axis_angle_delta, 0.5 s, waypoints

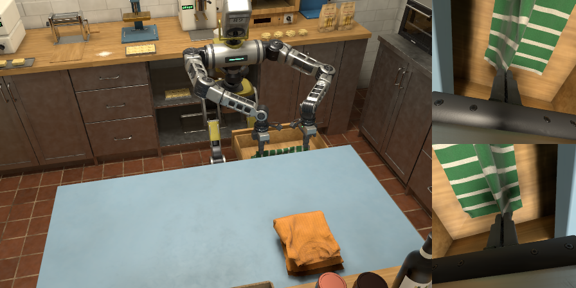R 495 39 786, 11 0 -99, 99 1 11, 2. L 494 266 787, 11 0 -99, -99 -1 -11, 2. Base. Camera 1832 -397 1932, -78 12 -62, 18 98 -2

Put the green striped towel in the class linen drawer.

right position: -5.2 0.0 -4.4; rotation: -0.23 -0.96 0.14 0.3; gripper: 0.0
left position: -5.2 0.0 -4.4; rotation: -0.12 -0.99 -0.03 0.3; gripper: 0.1
base: 0.0 0.0 0.0
